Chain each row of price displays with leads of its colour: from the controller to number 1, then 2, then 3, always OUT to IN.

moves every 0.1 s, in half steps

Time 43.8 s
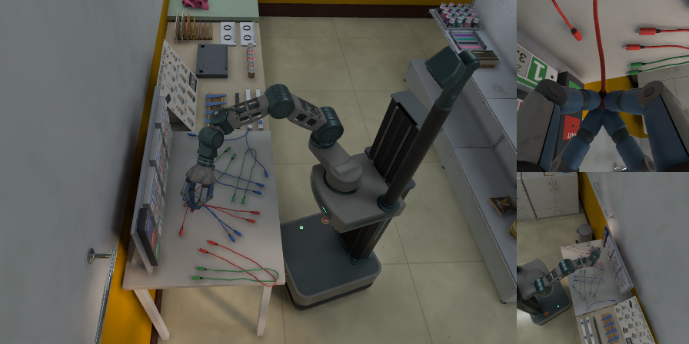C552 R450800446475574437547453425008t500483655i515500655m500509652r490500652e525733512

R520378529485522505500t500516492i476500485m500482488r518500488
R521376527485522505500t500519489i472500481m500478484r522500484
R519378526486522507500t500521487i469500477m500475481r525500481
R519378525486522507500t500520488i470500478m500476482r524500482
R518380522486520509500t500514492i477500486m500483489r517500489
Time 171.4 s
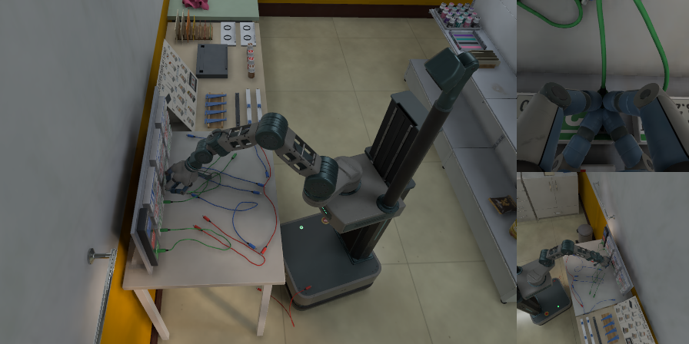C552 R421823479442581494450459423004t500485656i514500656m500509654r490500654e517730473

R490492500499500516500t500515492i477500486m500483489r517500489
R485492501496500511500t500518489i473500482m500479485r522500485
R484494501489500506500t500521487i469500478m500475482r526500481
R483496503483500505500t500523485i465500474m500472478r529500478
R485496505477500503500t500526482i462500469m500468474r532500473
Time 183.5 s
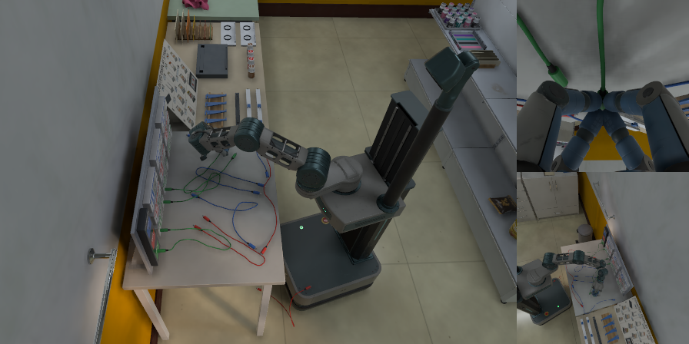C552 R473833549533580550474457586005t500485655i514500655m500510653r490500652e499749486

R473468472500462500500
R466478468500450500500
R459490463498440500500
R457496462498434500500t500512494i480500488m500486491r514500491
R457498462500432500500t500514492i476500485m500482488r518500488
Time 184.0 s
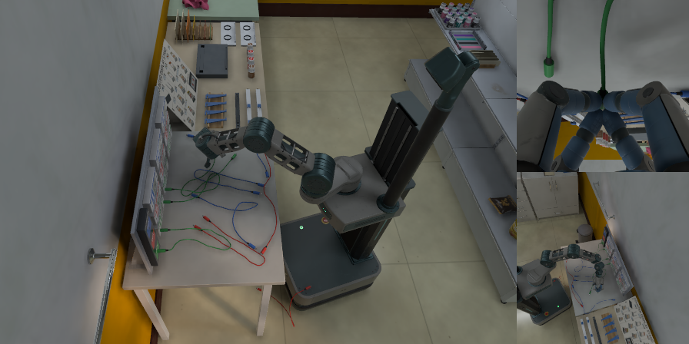C552 R463828541508580559438458566005t500485655i514500655m500509653r490500652e508739476

R457498462500432500500t500517490i473500481m500478484r522500485
R455500462500432500500t500520487i469500477m500475480r525500481
R455500464498432502500t500522485i466500473m500472477r528500478
R456500464498432502500t500524484i464500471m500471475r529500476
R456502464498432500500m500471476
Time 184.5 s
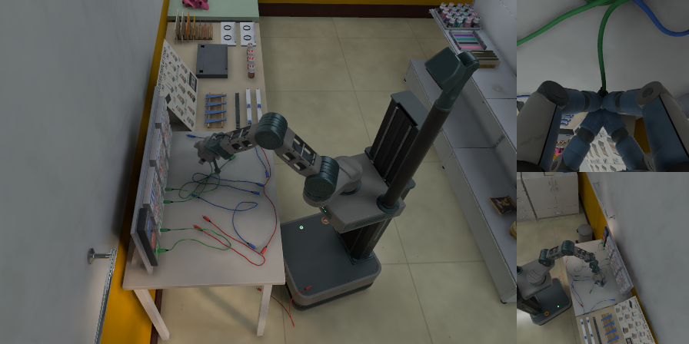C552 R450828531472580553411458517004t500485655i514500655m500508652r492500652e517730474

R455504464500432500500e521486517
R454506466498432500500e517492526
R456504466498432500500
R455506470498432500500
R453506470498432500500
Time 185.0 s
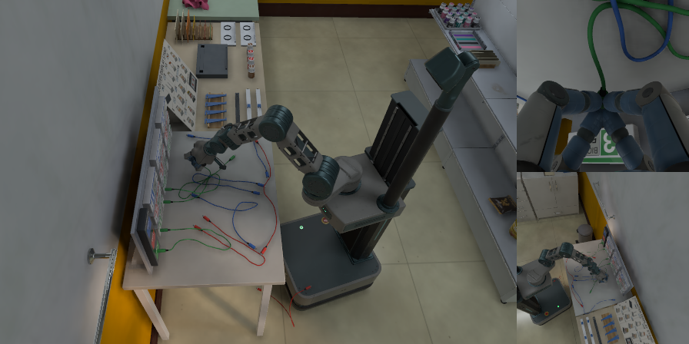C552 R438829521448581528417459463004t500486655i514500655m500508652r492500652e520728481

R453506470498432500500
R459506473498438500500
R466506478498448500500
R475504484500464502500
R484502490500476502500
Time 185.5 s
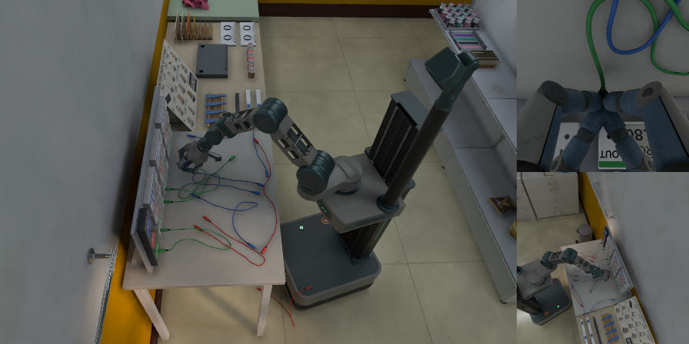C552 R428830513441581500444459428004t500486655i514500655m500508652r492500652e516731492

R493502494t500522486i467500474m500473479r526500479
Rt500517490i473500482m500480486r520500486
Rt500511494i481500488m500487492r513500492
Rt500508496i485500491m500491495r509500495
hold
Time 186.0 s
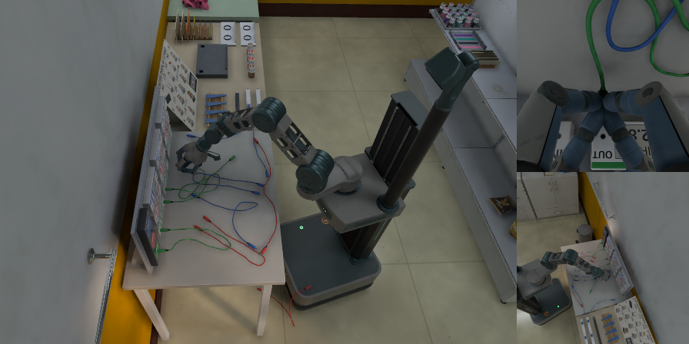C552 R427831512441580496448458425005t500485655i514500655m500509653r491500652e515732493

hold
R490484498500498500500
R480470498
R472464496500498502500
R468468497
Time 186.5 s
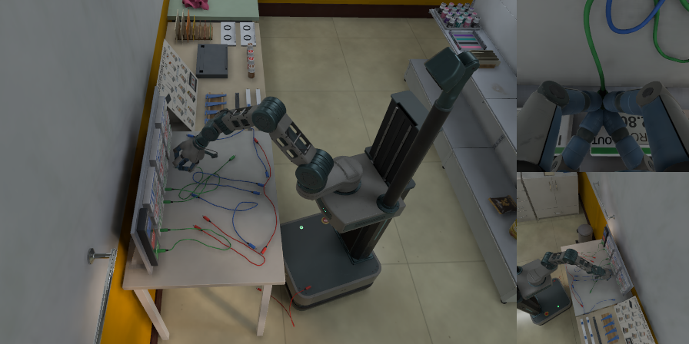C552 R423826512440580496449458425005t500485655i514500655m500510653r491500653e515731493

R472478498498500502500
R480492500498500502500
R486496499499500506500
R490494500500500510500
R488492499500500510500
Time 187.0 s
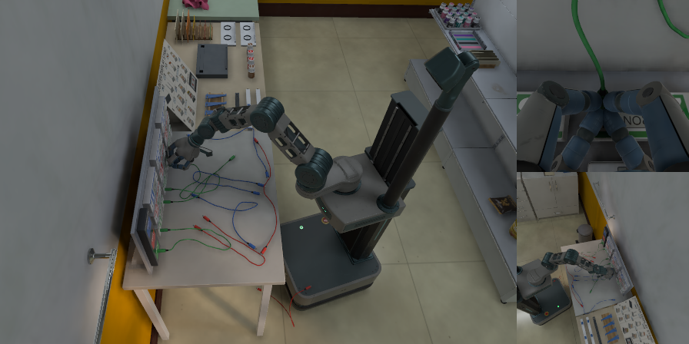C552 R418823512438578495451455425006t500485655i514500655m500510653r491500653e514731494

R484494499498500508500t500512494i480500488m500486491r514500491
R484496501491500504500t500515491i476500484m500482487r518500487
R485496503481500502500t500517489i472500481m500478484r522500484
R489498506475500501500t500520487i469500477m500475480r525500481
R493498505477500501500t500523485i465500473m500472477r528500478
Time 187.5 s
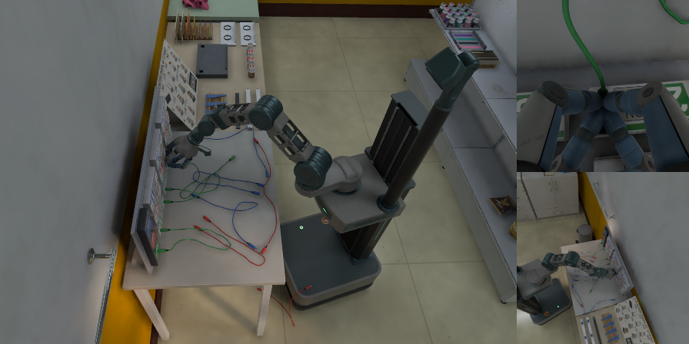C552 R416822512436576486451446431005t500485655i514500655m500509652r491500652e512733499

R494496501495500503500t500524484i464500471m500470475r529500476
R493496496516498503500m500471476
R491496492530498504500
R492496490534500505500
R491496492528500504500
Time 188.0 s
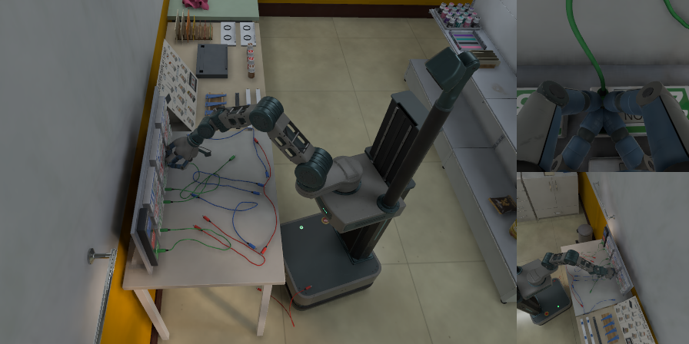C552 R416822511436576493452453426004t500485655i514500655m500508652r492500652e513732493

R491496496516500503500
R490496500500500502500
R487496501489500502500
R487496501489500502500
R487496501493500505500
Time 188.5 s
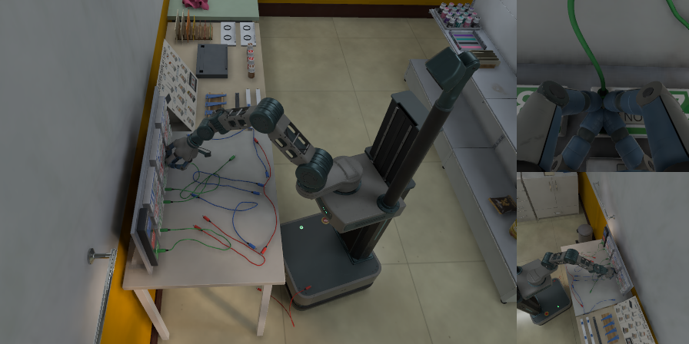C552 R416822511436577496451456425004t500485654i514500655m500508652r492500652e513732493

hold
hold
R486496499
R484496499
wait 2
R490496500
R496498499
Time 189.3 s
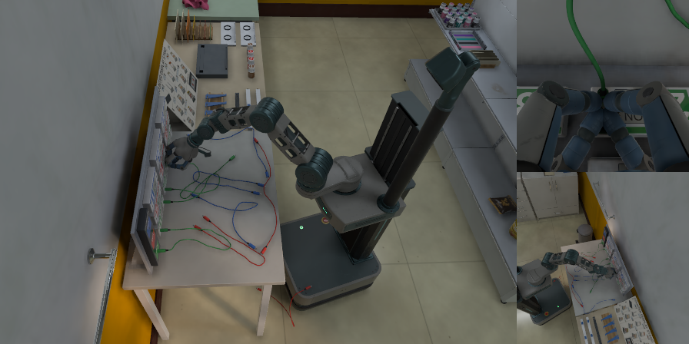C552 R416822511436577495451454426004t500485654i514500655m500508652r492500652e513732494

R502498500
R506500499
R506500499
R506500501
hold
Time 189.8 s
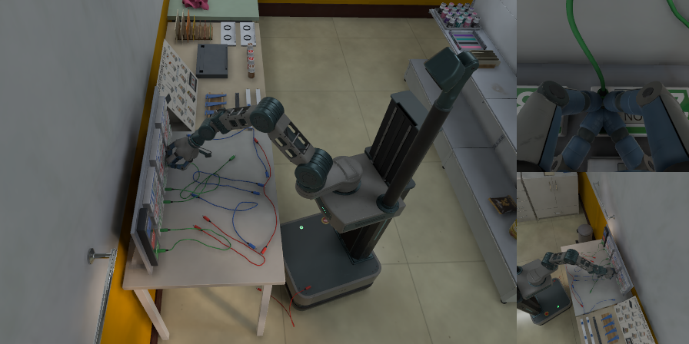C552 R417822511434575495452454425004t500485655i514500655m500508652r492500652e514732494

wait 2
R504500501t500523485r528500477
R502500500t500516490i473500481m500480485r519500485
Rt500501498i493500495m500500499r500500499
Rt500491503i509500502m500515505r485500505
Rt500489503i512500502m500516505r484500505
R502498502t500488504i514500504r486500505
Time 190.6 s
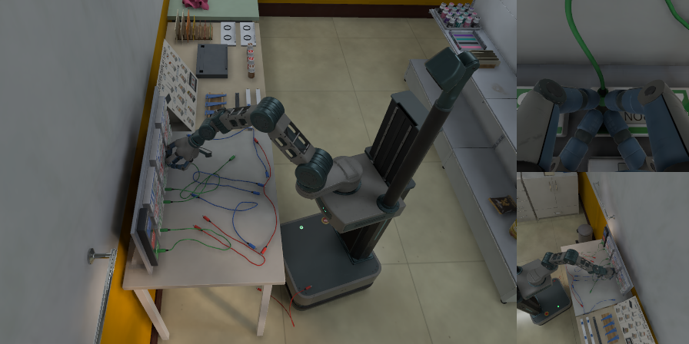C552 R417822512435576495452454426018t500479656i519500655m500516654r485500654e514732494

R500496500t500493502i512500503m500512504r487500505
R503492497500498500500t500499500i504500501m500512503r487500504
R509486496i499500500m500512504r487500505
R521480498500500500500m500510503r488500503
R535476501500504500500m500507503r490500503
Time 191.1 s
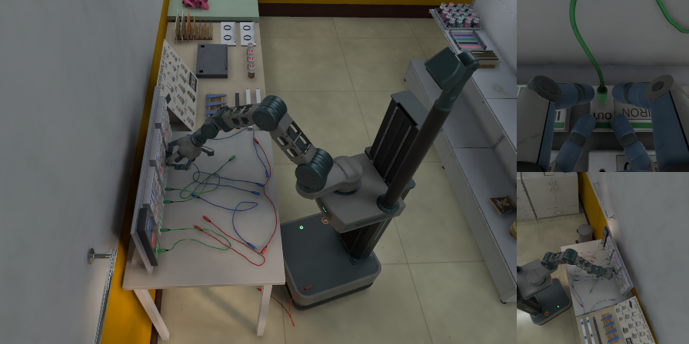C552 R419820512435576495452454425034t500474657i527500658m500527657r474500657e516729493

R548476506500512498500m500499500r498500501
R553478509501522496500m500496499r504500499
R553486511499536494500m500495498r506500498
R552496515500550492500m500496499r505500498
R552502517498562491500r503500499
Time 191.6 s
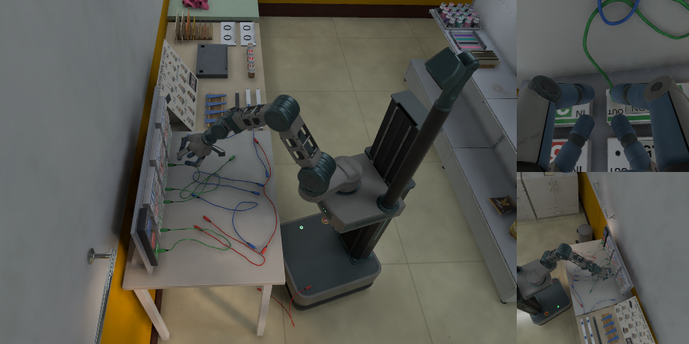C552 R433816515438578510434455440034t500474657i526500658m500527658r473500658e526721484

R551504519498568491500
R551506521498572489500
R549506521496572489500e496512452
R548506523496572491500
R549508521495572493500
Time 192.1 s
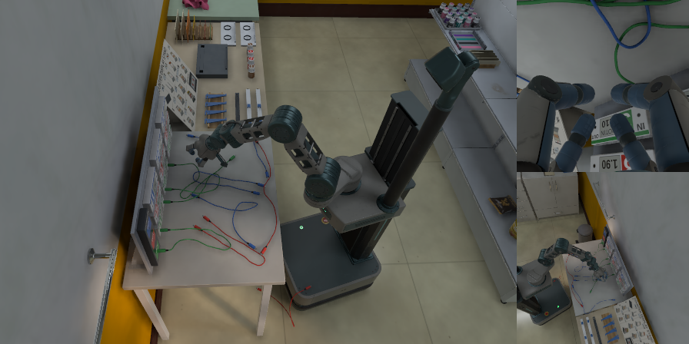C552 R447817521461583539408461492032t500474657i526500658m500525658r474500657e527722472

R548508523493572494500
R546508522493572494500
R548506524493572494500
R548506524493572496500
R550508525492572498500
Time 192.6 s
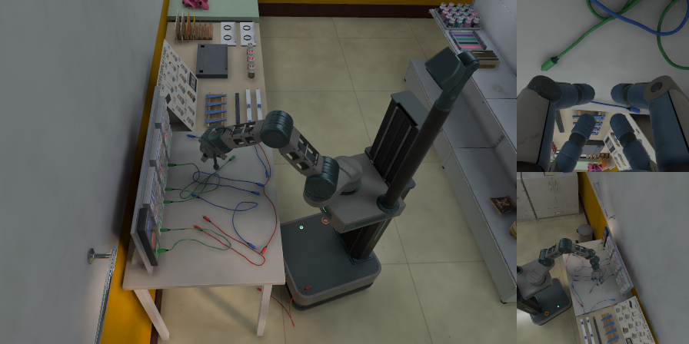C552 R461819527494587548422466552032t500474657i526500658m500525658r474500657e520726472

R550508525492570500500
R548506524492570500500
R548506526492568500500
R544506524491562502500
R539506520493552503500
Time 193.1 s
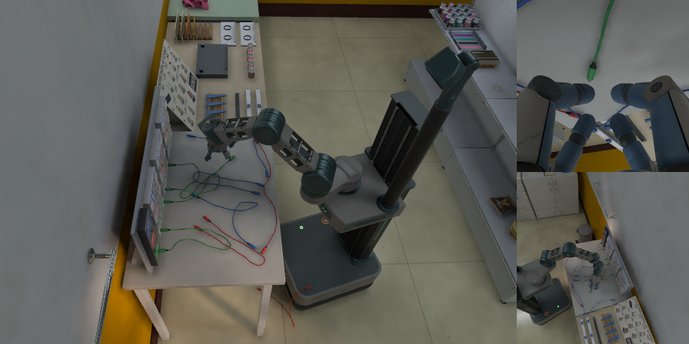C552 R474821534519591537467471590032t500474657i526500658m500525658r474500657e515731479

R528504514496536501500
R516504510498524502500
R507502504
R504500501500504500500
hold
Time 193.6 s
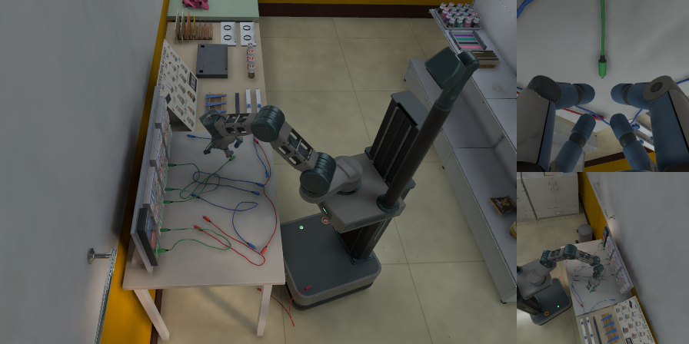C552 R479821535525592530486472595032t500474657i526500658m500525658r474500657e514732483

hold
hold
R502514502505500495500
R501534504513500488500
R503556507522500482500
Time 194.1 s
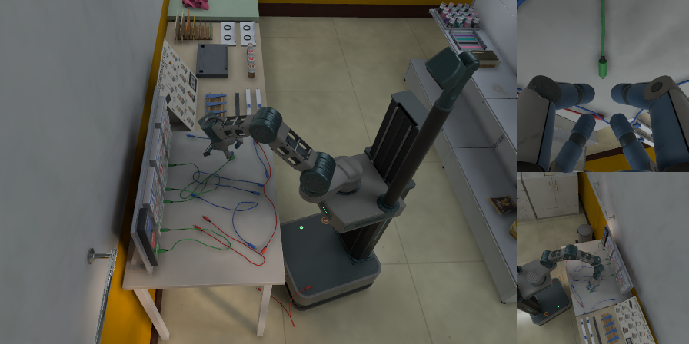C552 R479823536527591533486470594032t500474657i526500658m500525658r474500657e511734482

R505566507525500481500
R503558505520500484500
R502546502512500490500
R502532500
R502524500
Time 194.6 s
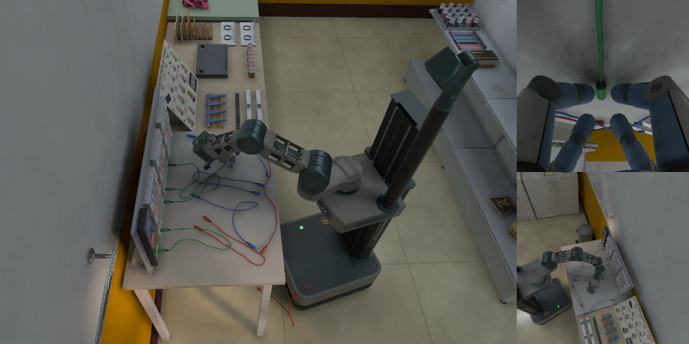C552 R480838537539580546481458589032t500474657i526500658m500525658r474500657e501747481

R500512500
R500506500
hold
R500504500
Rt500498501i503500501
Rt500510501i490500501m500488500r512500500
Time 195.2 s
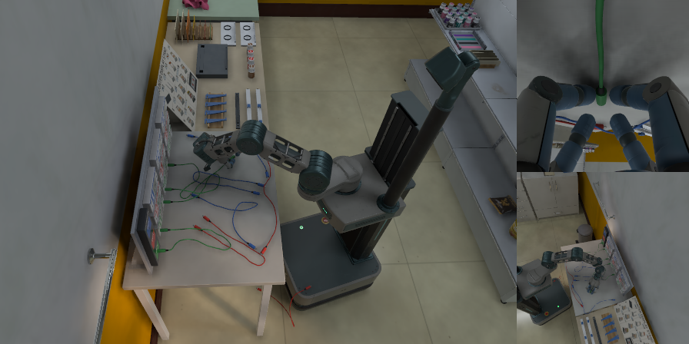C552 R480839537538580546481458589030t500476657i524500657m500525658r474500657e501747481

hold
Rt500505499i493500498m500492497r508500497
Rt500513491i478500486m500478486r521500486
Rt500523483i465500472m500467474r532500474
Rt500518488i471500480m500476483r523500484
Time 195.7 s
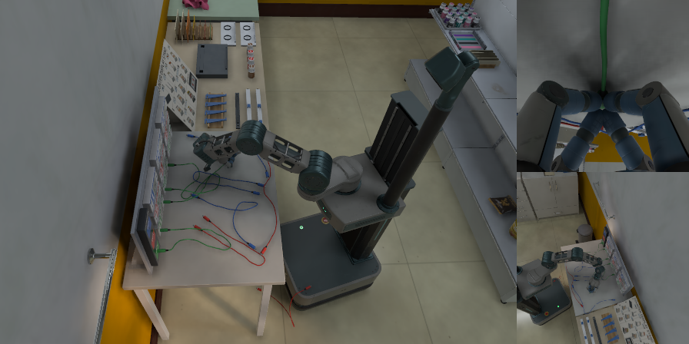C552 R480840538538580546481458589004t500485654i514500655m500508652r491500651e501748481

Rt500511494i481500489m500487492r513500493
Rt500509496i484500492m500490495r510500496
Ri484500491r510500495
Rm500489494r511500494
hold
hold
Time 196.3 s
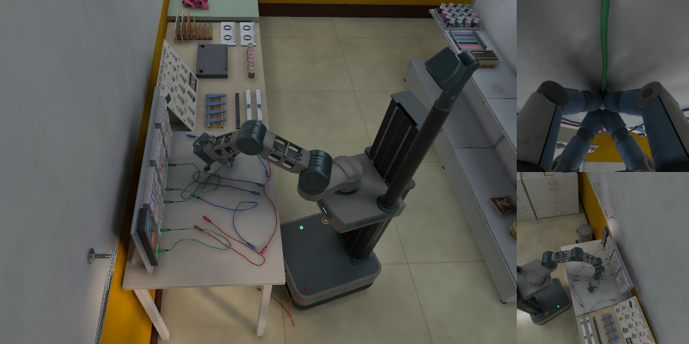C552 R480840537538580546481458589005t500485655i514500655m500509653r490500653e501748481

hold
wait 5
R500496500
R498488498e503500495
R497474497500498500500
R493464494500494500500
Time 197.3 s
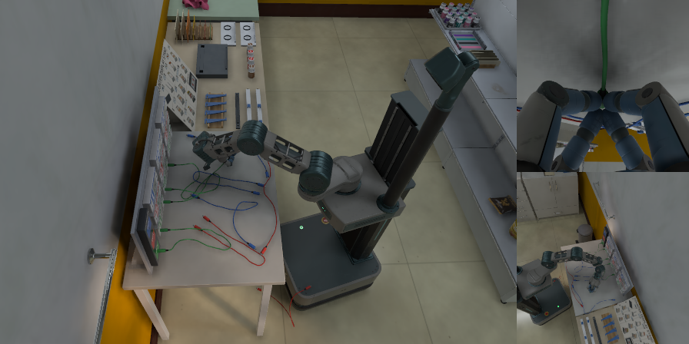C552 R479836537538580546480458589005t500485655i514500655m500509653r490500653e502747480

R485458493500486500500
R478460489500474500500
R468470489500456500500
R459482489500444500500
R453492490500436500500t500511494i482500489m500486491r513500492
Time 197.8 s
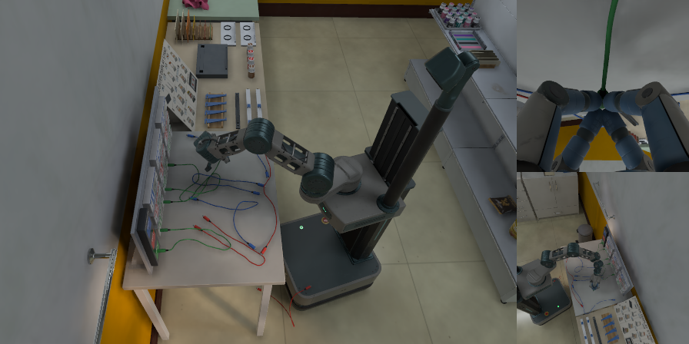C552 R472828535523580555455458579005t500485655i514500655m500509653r490500653e507739475

R451496490500432500500t500514492i478500486m500482488r517500489
R451498492500430500500t500517490i474500482m500478485r521500485
R451498492500428502500t500519488i470500478m500475481r525500482
R451500492498428502500t500522486i467500475m500472478r528500479
R453500492498430502500t500524484i463500471m500469474r531500475
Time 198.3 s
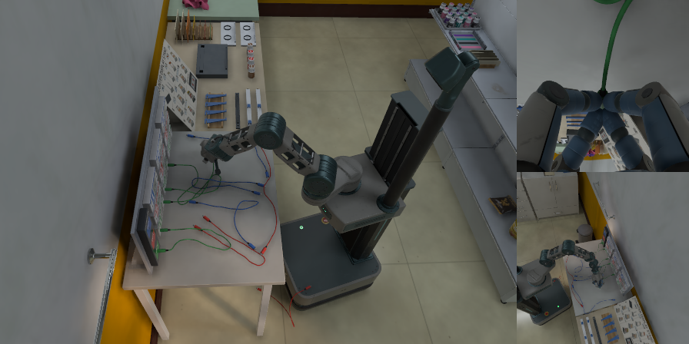C552 R457828532482580557415458532004t500485655i514500655m500508653r491500652e515730473

R452502496498430500500
R450502496498428500500i464500470e524484534
R450504496498428502500
R450504496498430502500
R449506499498430502500
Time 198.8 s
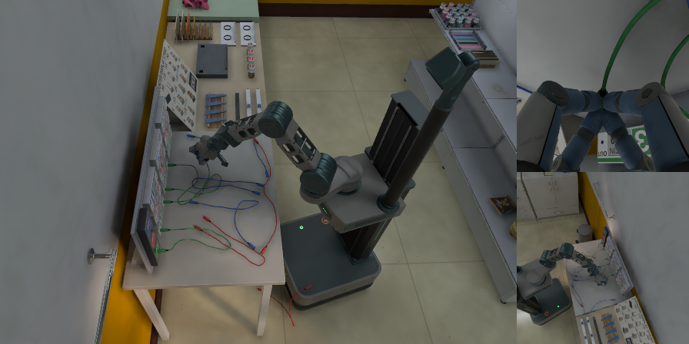C552 R444829530455581538411459481004t500485655i513500655m500508653r491500652e520726482

R447506499498428500500
R449506497498428500500
R449506497498430502500
R453506498498436502500
R461506500498444500500
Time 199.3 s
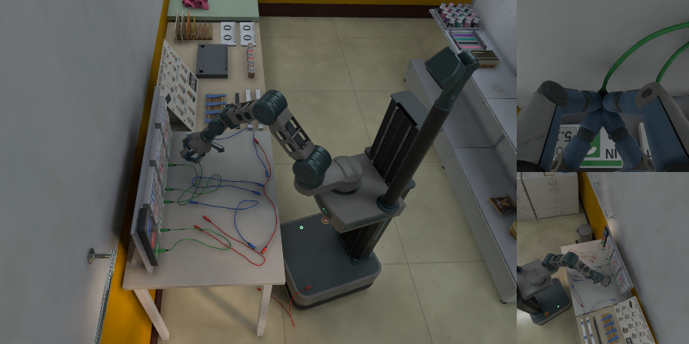C552 R429830528441581501441459430004t500485655i513500655m500508653r491500652e516730501

R471504500498460500500
R482504500500474500500
R490502500500486502500t500523485i466500473m500472477r528500478
Rt500518490i473500481m500478484r521500485
Rt500512493i480500487m500486490r514500491
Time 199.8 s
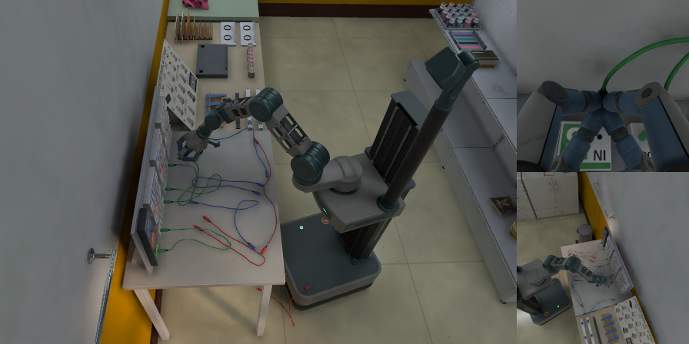C552 R426831528442581491454458422004t500485655i513500655m500508653r491500652e513734508

Rt500509495i484500490m500490493r510500494
R502500500i484500491
R496492499500502502500
R488478498499504504500
R480468496499504506500
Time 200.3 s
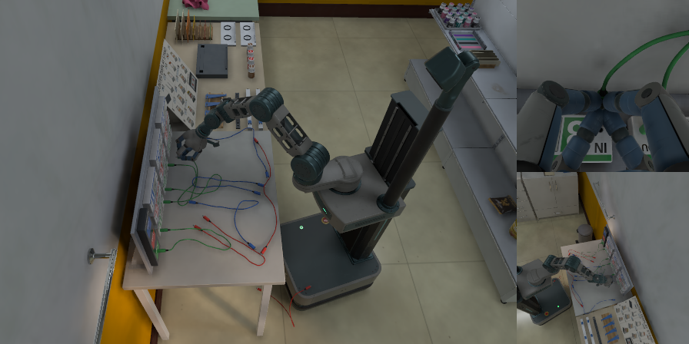C552 R424828528440580492453457423006t500485655i514500655m500509653r490500653e513733508

R472464496500504508500
R472472498500502508500
R476486497
R482494500
R486494499499500504500
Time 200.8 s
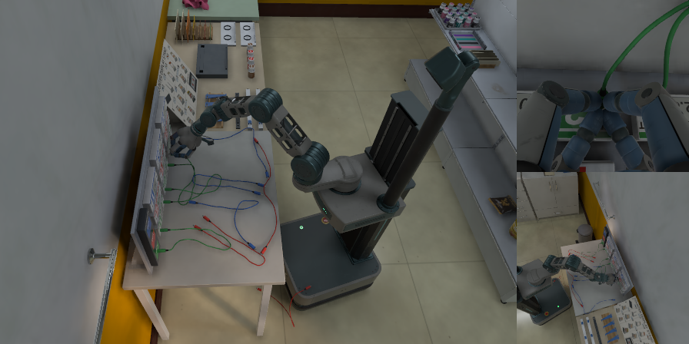C552 R418823527437577492454455423006t500485655i514500655m500509653r490500653e512733506

R488494499
R484494501497500503500t500513493i480500487m500484490r515500490
R481494502491500502500t500516491i476500484m500480487r519500487
R483496505483500503500t500518489i472500480m500477483r523500484
R485496505479500502500t500521487i468500476m500473480r526500480
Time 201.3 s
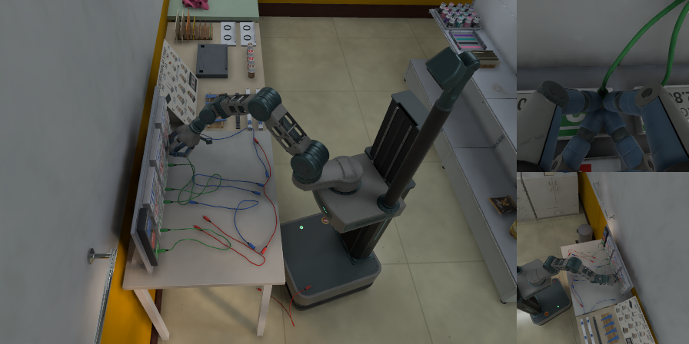C552 R417822528436576486454448428005t500485655i514500655m500509653r491500652e511734510

R487498503477500501500t500523485i465500472m500470476r529500477
R489498502489500504500t500525484i463500470m500469474r530500475
R489498496509500504500
R488496491527500506500
R488496489534500505500
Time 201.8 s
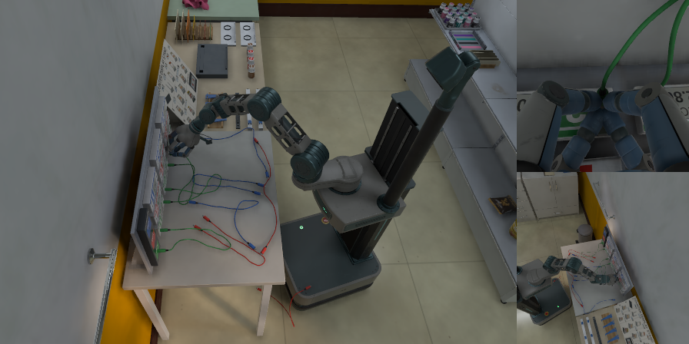C552 R416822527436576489454451426004t500485655i514500655m500508652r491500652e511735510

R488496491530500504500
R487498493522500505500
R487496495507498504500
R484496499493498503500
R485498501487500501500
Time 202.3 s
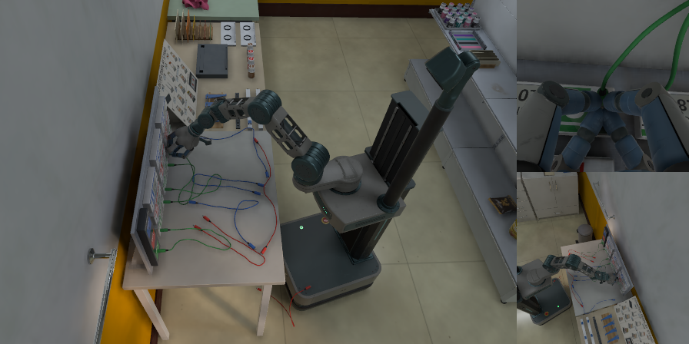C552 R416822527436577495454457422004t500485655i514500655m500508652r491500652e511733505

R488498499489500504500
hold
hold
R490496498
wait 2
R488496498
R486496497
R484496497
hold
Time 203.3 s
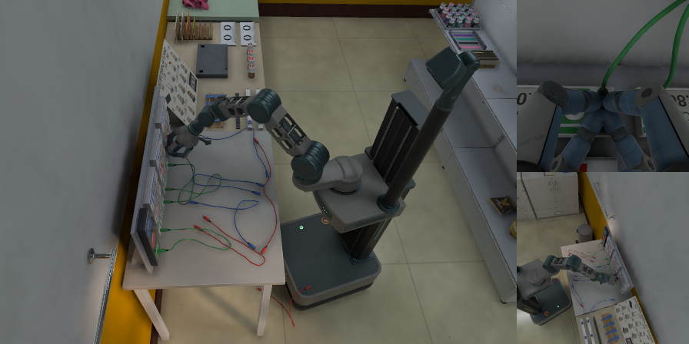C552 R415822527436577492454454424004t500485655i514500655m500508652r491500652e511734507

hold
R492498498
R498498500
R504500501
R508500502
Rt500523485i466500473m500472477r528500478
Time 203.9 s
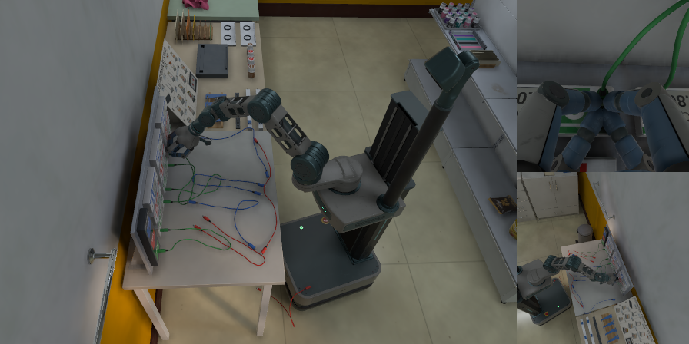C552 R416822527435575492455454424004t500485655i514500655m500508652r491500652e512733507

R508500502i465500472m500471477r529500477
Rt500525484i463500470m500470475r530500475
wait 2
R505500503
Rt500524484i464500471r530500476
R503500503t500517489i473500480m500479484r521500484
Rt500502498i494500495m500500498r501500498
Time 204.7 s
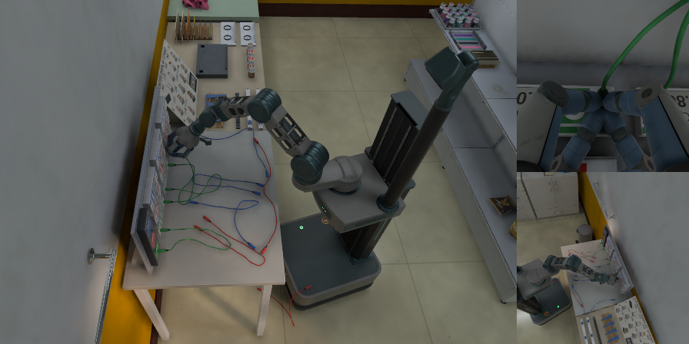C552 R416822527434575492456453424004t500485655i514500655m500508652r491500652e512734507

Rt500491502i510500501m500515504r485500504
Rt500489503i513500502m500517505r484500505
R503498503t500488503i514500503r485500505
R502496500t500494502i512500503m500511504r486500505
R505492497t500499501i505500502m500510504r487500505
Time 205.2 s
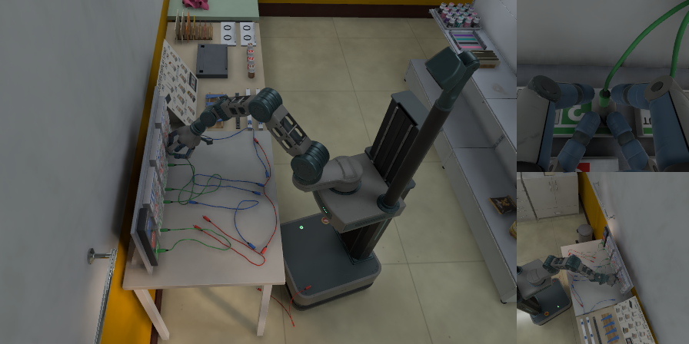C552 R417822528435576492455453424027t500474657i525500657m500520655r482500654e512733507

R513486497500500500500t500501500i499500500m500510503r487500505
R525478497m500508503r488500504
R536474493m500503501r491500503
R546476477501504496500m500498500r500500499
R547482453501510494500i499500500m500496499r505500499
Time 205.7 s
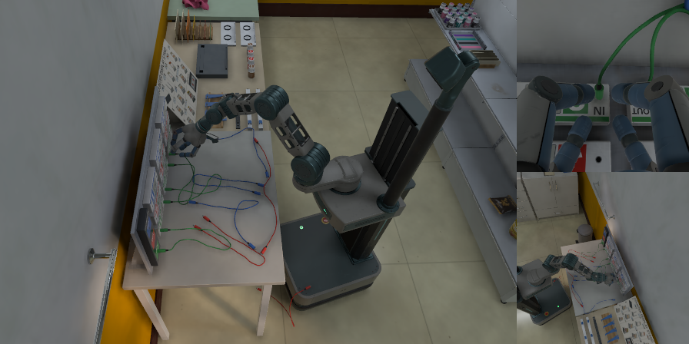C552 R425817526435576493454454424036t500474658i526500657m500529659r468500659e518727503

R543492421500516492500r506500498
R540500396501522488500m500498499
R537506381501524486500
R536508371499526485500e528486387
R536508369499528485500r501500500
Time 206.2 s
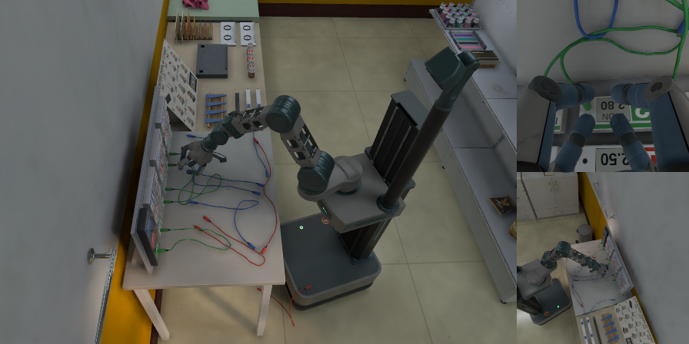C552 R434817503441581503439458433033t500474658i526500657m500526658r474500658e526719479

R536508369499528484500
R534510370499528485500
R534510370497528485500
R534510368497528485500
R533510372497528487500
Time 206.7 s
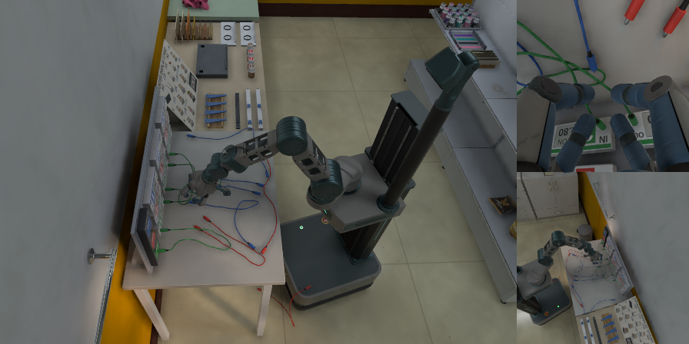C552 R445819466456589515418467454033t500474658i526500657m500526658r474500658e532719455

R529508383496524489500
R525506401496520489500
R519506428495514493500
R511506455497510495500
R505502478
